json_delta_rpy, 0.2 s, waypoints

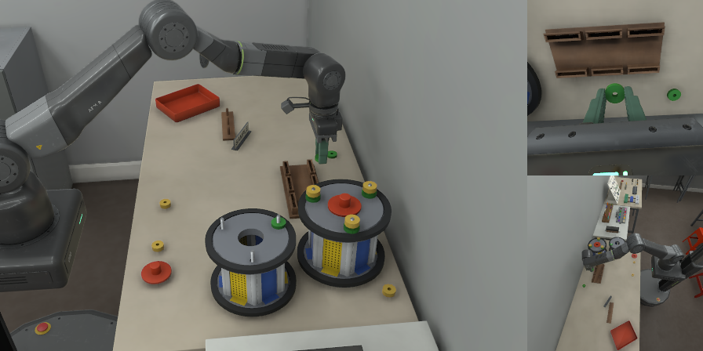R 762 177 100, 0 1 -100, -5 100 1, 27. Base. Camera 545 -994 903, 5 81 -59, 100 -7 -2

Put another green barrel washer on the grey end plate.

{"arm": {"position": {"x": -30.5, "y": -37.0, "z": 18.1}, "rotation": {"roll": -0.2, "pitch": 0.3, "yaw": 0.0}, "grip": 0.00}, "base": {"forward": 0.0, "left": -0.1, "turn_left": 0.0}}
